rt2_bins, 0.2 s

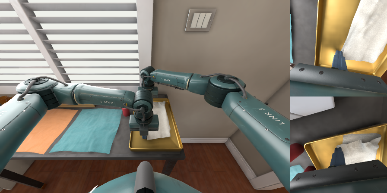R 561 -16 20, 1 -1 -100, 0 -100 1, 0. L 353 3 19, 1 -1 -100, 0 -100 1, 0. Base. Head 0 38. Camera 115 0 432, 79 0 -62, 0 -100 0

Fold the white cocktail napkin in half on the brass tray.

0 128 128 128 128 128 128 255 124 128 128 128 128 128 255 128 128 128 128 128
